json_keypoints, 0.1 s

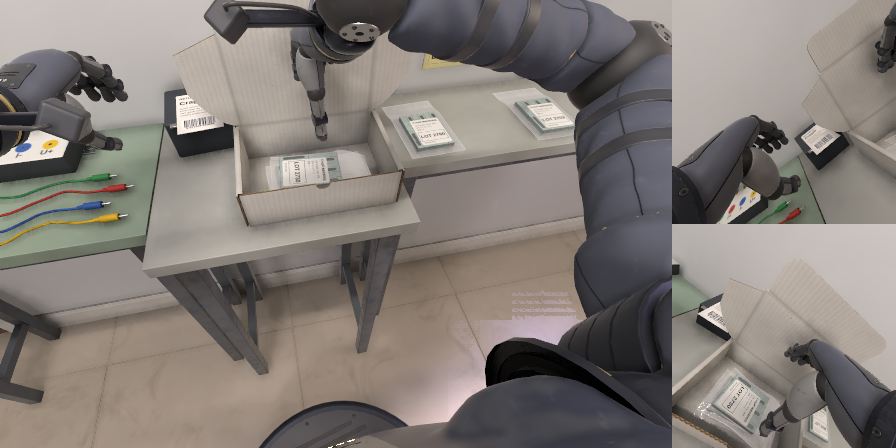R 508 -163 161, 16 -1 -99, 98 -14 16, 96, tips 15 -12 123, 21 106 124, 4 106 125, -13 107 122, -28 104 103. L 565 87 167, 45 -23 -87, -82 30 -50, 50, tips 15 -14 124, 21 -79 126, 4 -79 125, -13 -80 122, -28 -82 109. Base. Head -24 53. Camera 118 -30 425, 55 -24 -80, -40 -92 0
{"right": {"points": [488.5, -162.4, 279.2, 451.0, -155.1, 151.5, 564.4, -171.5, 170.0], "thumb": [15.0, -11.9, 123.1], "index": [21.0, 105.6, 124.1], "middle": [4.2, 106.1, 125.4], "ring": [-12.5, 106.6, 121.7], "little": [-27.7, 103.7, 102.6]}, "left": {"points": [512.0, 114.2, 270.6, 536.9, 97.2, 149.3, 594.1, 76.5, 184.1], "thumb": [15.2, -14.3, 124.3], "index": [21.0, -79.4, 125.5], "middle": [4.2, -79.3, 125.1], "ring": [-12.8, -79.8, 121.8], "little": [-27.6, -82.1, 109.3]}, "base": [0.0, 0.0, 0.000], "head": [-0.413, 0.931]}

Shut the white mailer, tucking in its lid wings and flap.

{"right": {"points": [470.4, -170.5, 323.5, 451.5, -167.0, 191.7, 561.7, -176.1, 226.6], "thumb": [15.1, -12.1, 123.2], "index": [21.0, 105.8, 124.0], "middle": [4.3, 106.3, 125.4], "ring": [-12.4, 106.0, 121.6], "little": [-27.7, 104.6, 102.3]}, "left": {"points": [512.1, 114.2, 270.2, 536.7, 97.4, 148.7, 594.2, 76.6, 183.7], "thumb": [15.4, -14.0, 124.3], "index": [21.0, -79.6, 125.5], "middle": [3.3, -79.7, 125.1], "ring": [-12.8, -79.7, 121.8], "little": [-27.6, -82.0, 109.3]}}
